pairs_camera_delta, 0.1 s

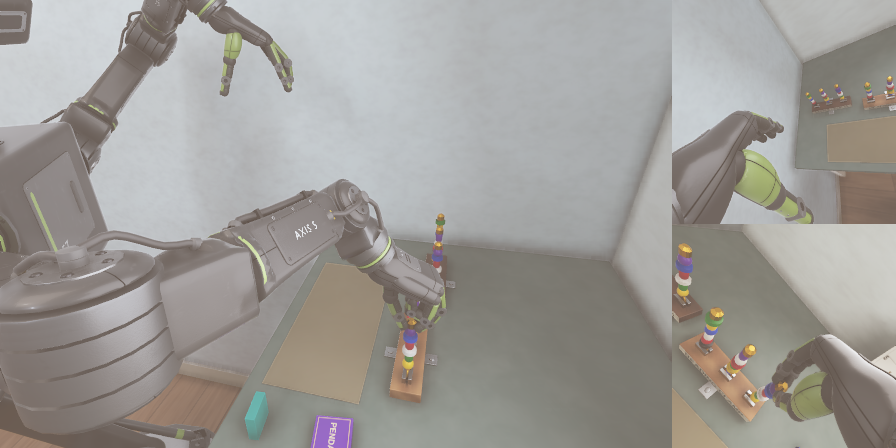R 111 146 582, 3 88 47, 100 -4 0, 6, tips 12 37 124, 24 56 125, 7 59 125, -10 41 58, -21 41 53. L -149 -256 723, 3 88 47, -97 14 -20, 96, tips 15 12 123, 21 -106 124, 4 -106 125, -13 -107 122, -28 -104 102. Base. Camera 544, -4 -88 -47

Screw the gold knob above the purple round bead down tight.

R: position x=+0 y=+0 z=-1 rotation rx=+0.1 ry=+1.1 rz=+0.7 grip=-6 thumb thumb_x=+6 thumb_y=+17 thumb_z=-6 index index_x=-2 index_y=-7 index_z=-3 middle middle_x=-1 middle_y=-10 middle_z=-4 ring ring_x=+0 ring_y=+0 ring_z=+0 little little_x=+0 little_y=+0 little_z=-1 | L: position x=+0 y=+0 z=+0 | base forward=+0 left=+0 turn_left=+0.0
